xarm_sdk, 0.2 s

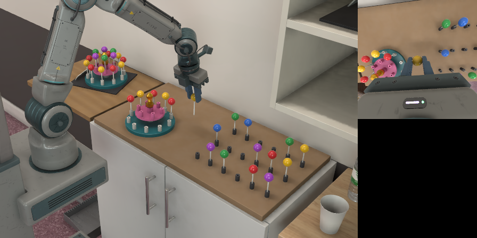R 500 -195 176, 25 3 -97, 2 -100 -2, 26. Base. Camera -565 -1136 976, 61 58 -53, 69 -72 1
arm.set_servo_cartesian([500.1, -194.8, 175.8, -178.7, -14.2, 0.7])
arm.set_gripper_position(200)
base.move(0.0, 0.0, 0.0)

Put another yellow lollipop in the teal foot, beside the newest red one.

arm.set_servo_cartesian([478.0, -140.5, 178.7, -178.5, -14.0, 0.8])
arm.set_gripper_position(161)
